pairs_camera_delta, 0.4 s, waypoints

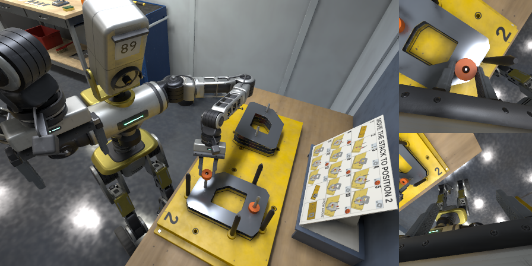R -239 58 423, -4 71 70, -74 46 -50, 110. L 28 146 830, -8 93 36, -99 -11 6, 38. Base. Camera 814, 4 -71 -70

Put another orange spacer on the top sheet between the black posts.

R: position x=+0 y=+0 z=+0 | L: position x=-3 y=+48 z=+48 grip=-12 | base forward=+0 left=+0 turn_left=+0.0
